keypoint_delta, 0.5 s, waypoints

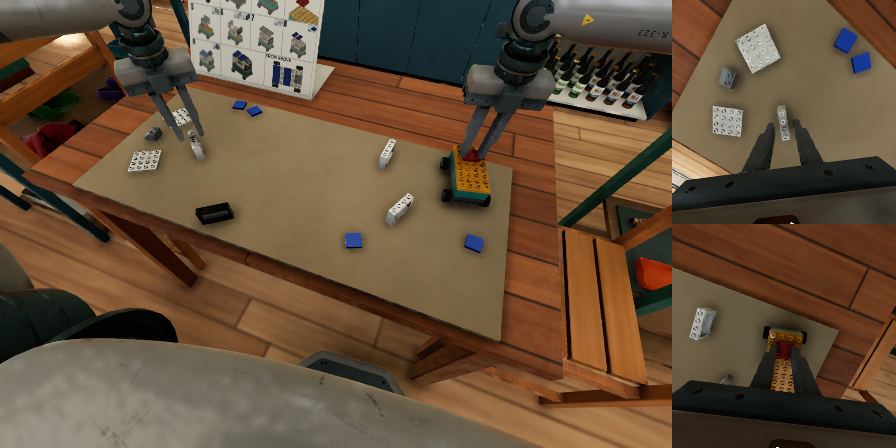R 292 427 464, 0 100 0, 99 0 -16, 26. L -340 443 544, 0 100 0, 91 0 42, 34. Base. Camera 515, 0 84 54, 100 0 0

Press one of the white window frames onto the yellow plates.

R501487500492499500508499498 L500521499469500486530500514 B500500500
